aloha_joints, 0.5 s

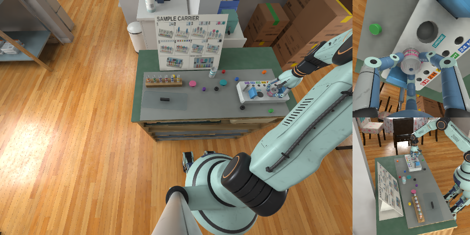R joints 43 39 86 7 49 -48, 401 -389 899, -1 -1 -100, 100 2 -1, 34, tips 0 -25 146, 22 12 146, -22 13 146. Torso joints 270. Base. Camera 29 207 1493, 36 -2 -93, -4 -100 0
[0.744, 0.689, 1.495, 0.117, 0.857, -0.834, 0.24, 0.000, -0.025, 0.146, 0.022, 0.012, 0.146, -0.022, 0.013, 0.146, 0.270, 0.000, 0.000, 0.000]

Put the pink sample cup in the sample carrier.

[0.744, 0.690, 1.497, 0.117, 0.853, -0.834, 0.33, 0.000, -0.032, 0.146, 0.028, 0.016, 0.146, -0.028, 0.016, 0.147, 0.270, 0.000, 0.000, 0.000]
